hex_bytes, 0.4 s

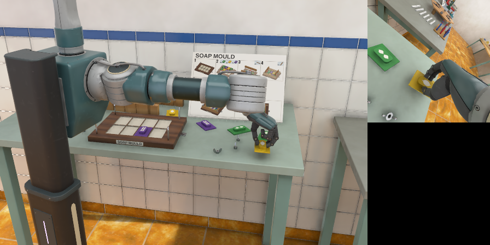R 281 614 1165, -1 100 0, 99 1 -16, 21, tips 15 28 124, 24 64 125, 6 64 126, -10 40 61, -21 39 55. Base. Camera 669, 0 42 91, 100 1 0

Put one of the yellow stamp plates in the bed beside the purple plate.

8A74315637DA7FC802EEA80080080080080080080080080080280B7E17F68017E5800800800
